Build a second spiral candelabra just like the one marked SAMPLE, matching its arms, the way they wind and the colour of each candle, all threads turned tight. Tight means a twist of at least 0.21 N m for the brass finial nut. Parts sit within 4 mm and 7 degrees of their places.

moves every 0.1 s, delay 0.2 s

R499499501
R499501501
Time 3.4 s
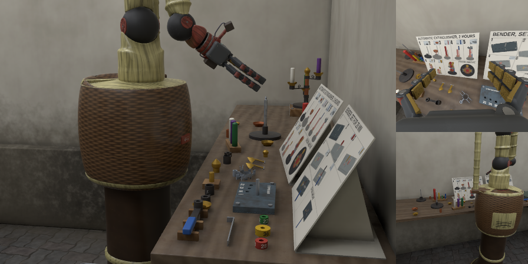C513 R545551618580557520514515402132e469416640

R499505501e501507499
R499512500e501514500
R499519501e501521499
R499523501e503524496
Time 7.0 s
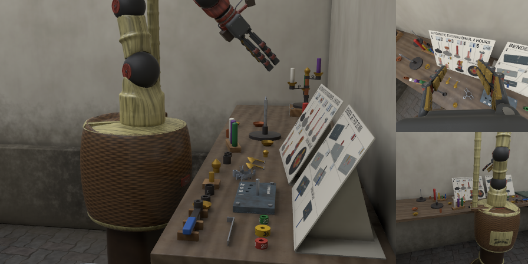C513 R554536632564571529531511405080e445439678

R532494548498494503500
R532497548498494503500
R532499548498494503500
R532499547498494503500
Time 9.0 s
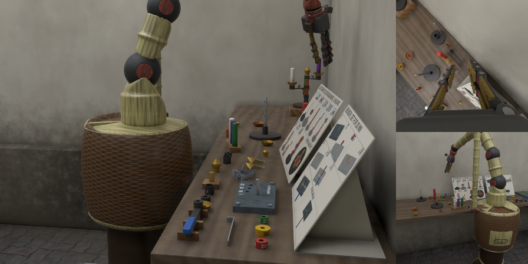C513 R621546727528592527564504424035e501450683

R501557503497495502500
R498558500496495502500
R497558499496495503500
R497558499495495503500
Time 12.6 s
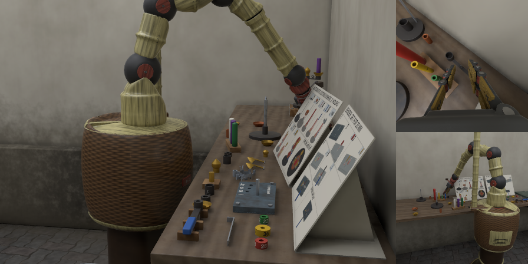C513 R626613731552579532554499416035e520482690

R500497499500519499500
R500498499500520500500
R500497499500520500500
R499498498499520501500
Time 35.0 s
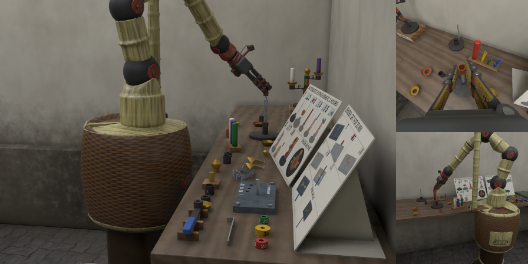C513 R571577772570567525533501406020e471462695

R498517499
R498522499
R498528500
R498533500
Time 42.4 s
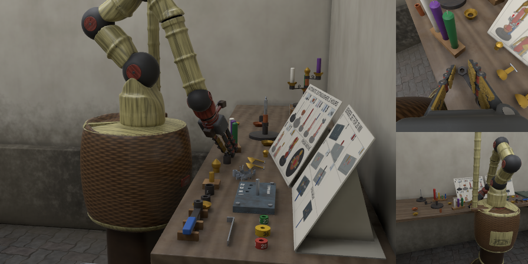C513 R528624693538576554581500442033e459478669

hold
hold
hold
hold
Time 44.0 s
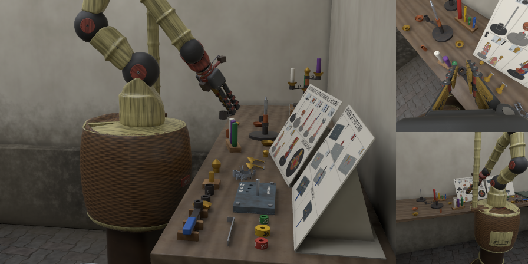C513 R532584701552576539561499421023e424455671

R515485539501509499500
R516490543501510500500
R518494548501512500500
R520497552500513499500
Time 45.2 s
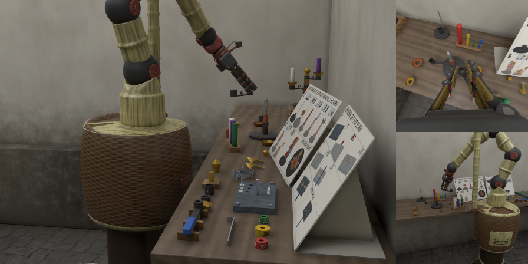C513 R555575759565576508512500401023e463455689

R514504514501504499500
R510503503
R503500499501501500500
hold
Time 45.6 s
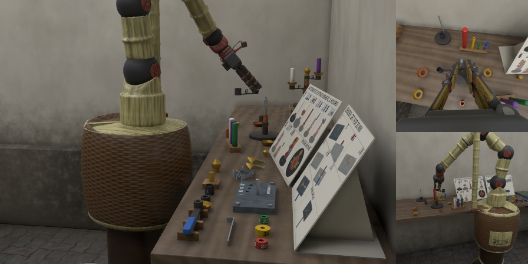C513 R561576772566575500501499400023e471459702

R498498500500500500500
R499499500
R509499499
R520499499500501500500
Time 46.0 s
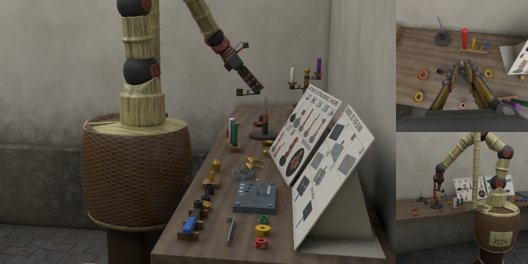C513 R562576772566575501500500400023e472459703

R523500499500502500500
R518500499
R509500499
R502501499500500500500
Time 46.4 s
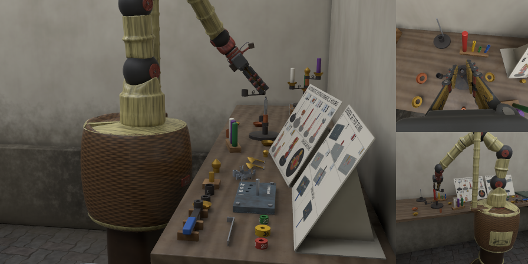C513 R569577772565576500499500400023e475461705

R498504499
R498506499
R499510499
R499512499
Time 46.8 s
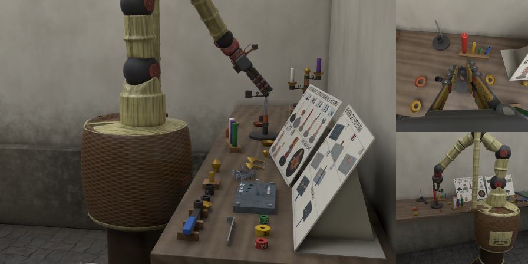C513 R572579772565576499499500400023e477462707

R498512499
R498508499
R498505499
hold
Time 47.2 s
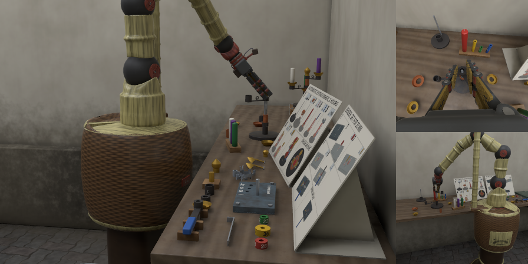C513 R572584772565576499499500400023e479464708

hold
hold
hold
R498508499
R498519499
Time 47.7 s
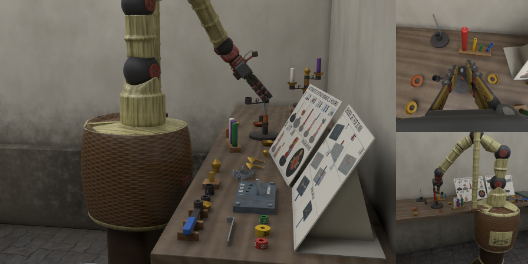C513 R572586772565576499499500400023e479465709

R498526499
R498524499
R498519499
R498513499
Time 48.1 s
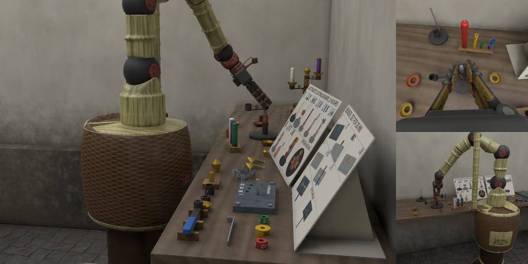C513 R572594772565576499499500400023e481468712

hold
R498500499
hold
hold
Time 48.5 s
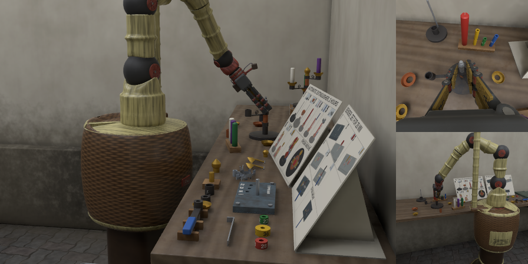C513 R572599772566575499499500400023e483472714

R498500499500500500512
hold
hold
hold
hold
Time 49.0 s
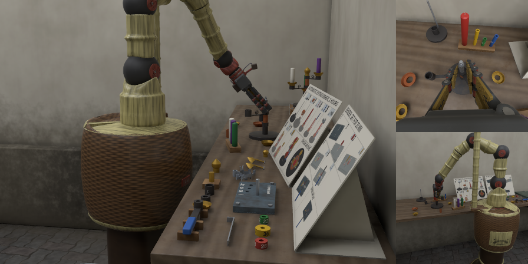C513 R572599772566575499499500400023e483472714

hold
hold
hold
hold
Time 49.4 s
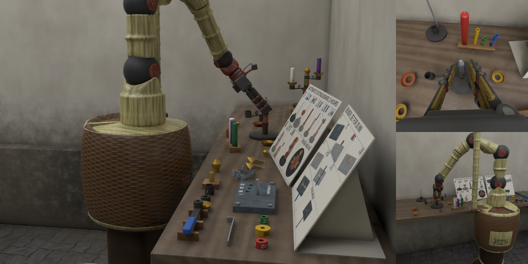C513 R572599772566576499499500400035e483472714

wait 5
R492490500
R485481500
R479473500
R476473499
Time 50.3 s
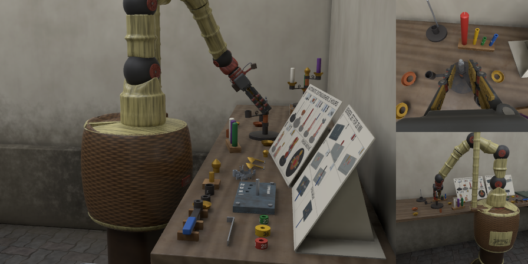C513 R571597772566575499499500400035e482471713

R480476500500497500500
R484483500499494500500
R484486498499489501500
R480485496500485501500
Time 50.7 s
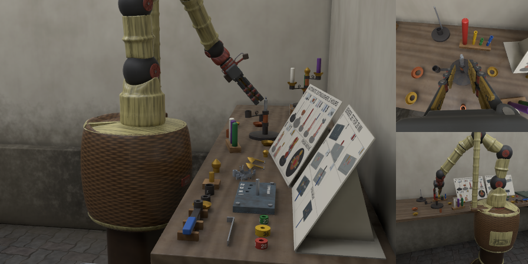C513 R562587772566575501502500400035e475464708

R476484494501483501500
R473486492500482501500
R472488493500482501500
R472491493500481501500
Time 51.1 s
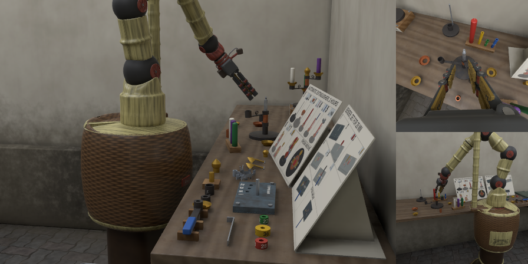C513 R554582771564576515523500403035e468459698

R473497493499482500500
R475503493499482500500
R479512494500482501500
R482520495500481501500
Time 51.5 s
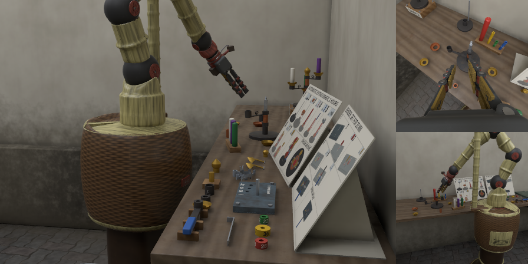C513 R543580768558576530547499412035e460455685

R485525496500481501500
R487526497500481500500
R489526497500482500500
R489526497501482500500
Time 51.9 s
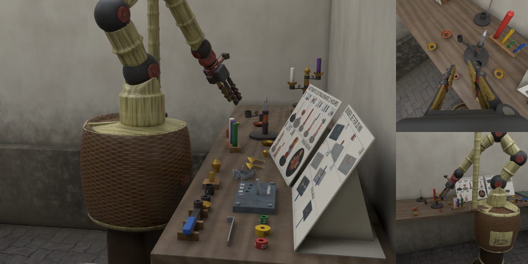C513 R536589766547576545569500428035e457461678

R490526497501481500500
R491526497501481500500
R493524499501483500500e509520507
R495521501501485500500
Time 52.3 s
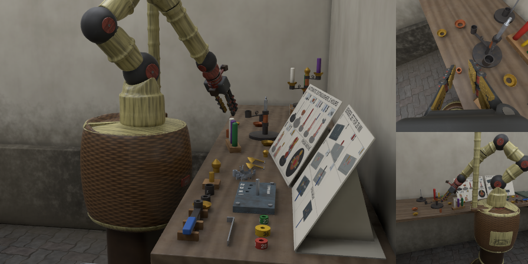C513 R533599765535576554584500446035e454475674

R498517503501490499500e515509512
R500512502501494499500e513506510
R499506501e509502507
hold
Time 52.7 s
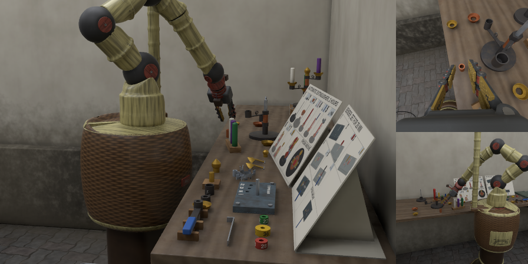C513 R531608766523576561594500465035e458482677

hold
hold
R501506506
R503514512
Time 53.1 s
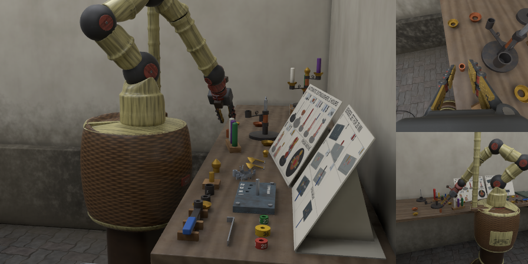C513 R531610766522575562594500467035e460482679

R503520512
R502519509500500500500
R500518504
R499515502
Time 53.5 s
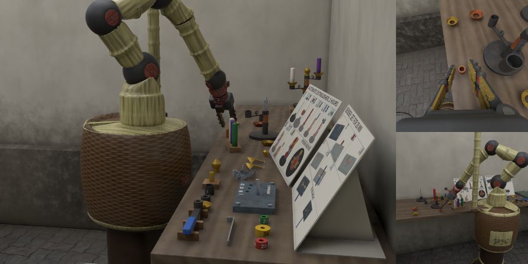C513 R533616770522575562594500467035e465484684

R499509500
hold
hold
R498498499500500500465
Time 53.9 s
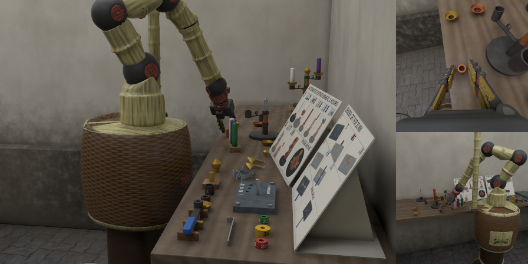C513 R533622772522575562594500467035e470487688

hold
hold
hold
hold
hold
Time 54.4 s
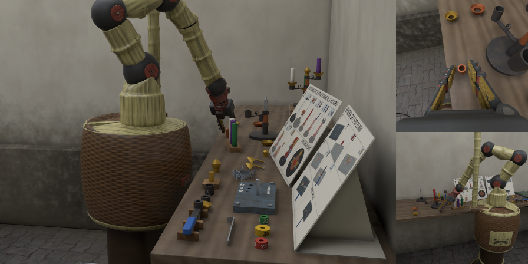C513 R533622772522575562594500467035e470487688

hold
hold
hold
hold
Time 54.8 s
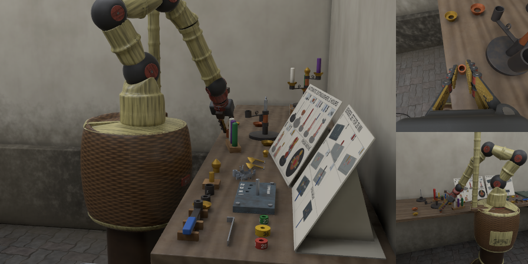C513 R533622772522575562594500467021e470487688

hold
hold
R499487500
R499473500
R499457500500499500500
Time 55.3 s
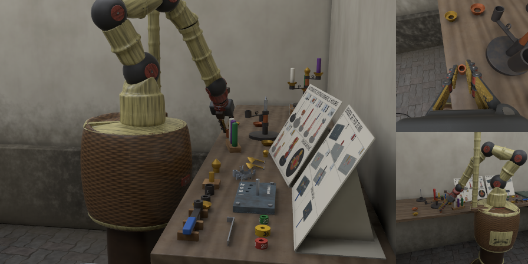C513 R533622772522575562594500467021e470487688

R499448499500498500500
R503442499500498500500
R508442497500497501500
R516443495
